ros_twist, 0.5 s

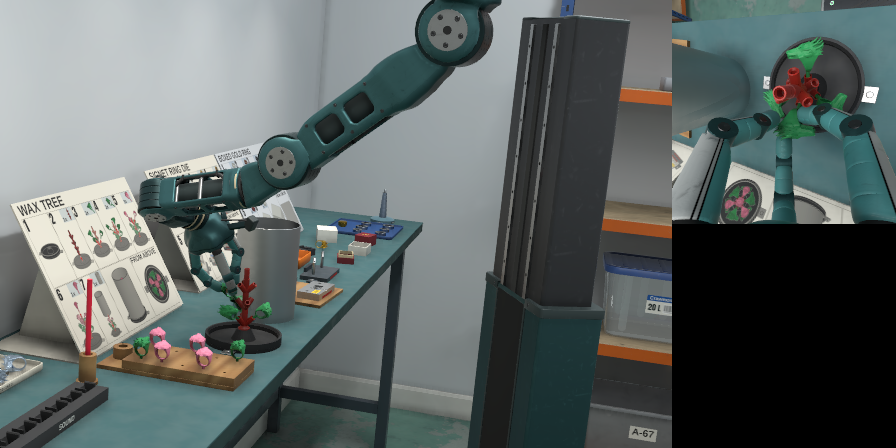R 364 -346 111, -41 -22 -88, 71 54 -46, 23, tips 0 -14 153, 21 12 152, -19 11 153. Base. Camera 567 1388 570, -22 -96 -19, -97 21 8

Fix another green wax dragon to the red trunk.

twist: {linear: {x: 0.001, y: 0.000, z: -0.001}, angular: {x: 0.00, y: 0.00, z: 0.00}}
gripper: {position: 0.022}
thumb: {thumb_x: 0.000, thumb_y: -0.008, thumb_z: 0.003}
index: {index_x: 0.005, index_y: 0.003, index_z: 0.000}
middle: {middle_x: -0.008, middle_y: 0.008, middle_z: 0.003}
cmd_vel: {linear: {x: 0.000, y: 0.000}, angular: {z: 0.000}}
